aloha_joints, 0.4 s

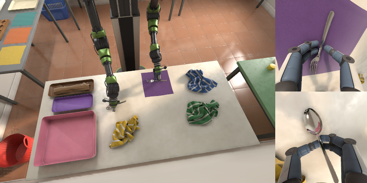R joints -9 17 60 -19 -46 -155, 592 -178 18, -11 -8 -99, -98 15 9, 0, tips 0 -5 129, 12 4 131, -12 4 130. L joints -4 -27 99 -35 -18 -139, 388 228 20, 29 4 -96, 94 14 30, 14, tips 0 16 145, 12 -14 146, -12 -15 146. Torso joints 765. Base. Camera 994 -20 1057, -44 4 -90, 13 99 -1
[-0.068, -0.476, 1.726, -0.616, -0.316, -2.428, 0.11, 0.000, 0.016, 0.145, 0.012, -0.014, 0.146, -0.012, -0.015, 0.146, -0.152, 0.294, 1.052, -0.335, -0.805, -2.713, 0.00, 0.000, -0.005, 0.129, 0.012, 0.004, 0.131, -0.012, 0.004, 0.130, 0.765, 0.000, 0.000, 0.000]

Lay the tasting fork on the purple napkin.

[-0.075, -0.480, 1.730, -0.637, -0.322, -2.402, 0.24, 0.000, 0.023, 0.146, 0.012, -0.024, 0.147, -0.012, -0.025, 0.147, -0.152, 0.294, 1.052, -0.335, -0.806, -2.713, 0.00, 0.000, -0.003, 0.128, 0.012, 0.002, 0.130, -0.012, 0.003, 0.130, 0.765, 0.000, 0.000, 0.000]
